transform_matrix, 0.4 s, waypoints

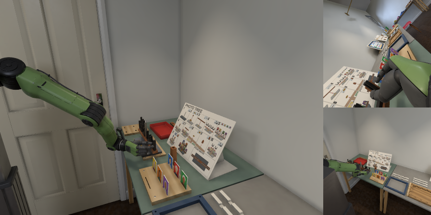R -67 -692 103, -25 -97 -4, -97 25 -1, 11, tips 15 28 125, 15 66 125, 7 44 74, -9 40 66. Base. Camera -833 -332 558, 83 -48 -28, -50 -86 -3
matrix: -0.022 -0.967 -0.253 -0.067 -0.032 0.254 -0.967 -0.692 0.999 -0.013 -0.036 0.103; gripper: 0.011; thumb: 0.015 0.028 0.125; index: 0.015 0.066 0.125; middle: 0.007 0.044 0.074; ring: -0.009 0.040 0.066
base: 0.000 0.000 0.000

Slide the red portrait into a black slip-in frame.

matrix: -0.005 -0.967 -0.254 -0.062 -0.006 0.254 -0.967 -0.672 1.000 -0.003 -0.007 0.113; index: 0.015 0.065 0.125; middle: 0.006 0.043 0.073; ring: -0.009 0.040 0.065
base: 0.000 0.000 0.001
